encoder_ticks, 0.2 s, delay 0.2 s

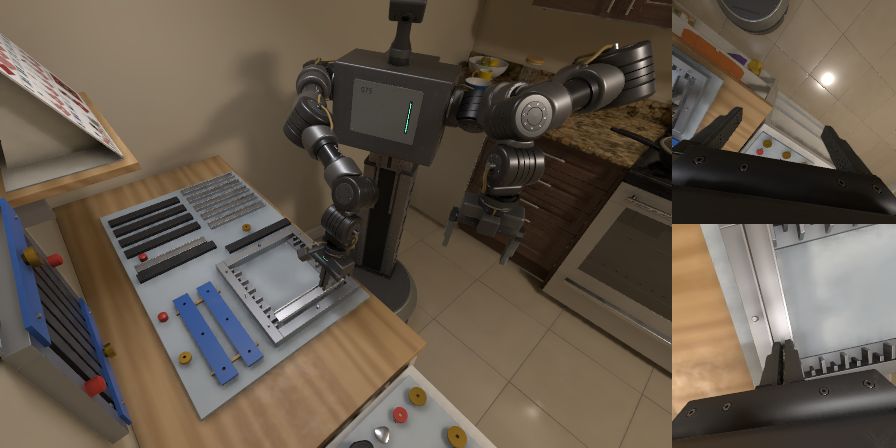R joints 95 -19 -120 49 -73 15 4, 603 34 918, 13 -12 -98, -42 -91 6, 4. L joints 133 38 -131 102 -72 30 147, 517 346 1119, 0 0 -100, 0 100 0, 110. Torso joints 757. Base. Camera 1106 262 1621, -69 -28 -66, -41 91 4
3132,1830,683,2602,1223,2217,2097,4,3563,2480,561,3209,1227,2385,3717,110,757,0,0,2048

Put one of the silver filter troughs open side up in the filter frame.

3122,1826,679,2597,1229,2210,2099,9,3563,2481,561,3209,1227,2385,3717,110,757,0,0,2048
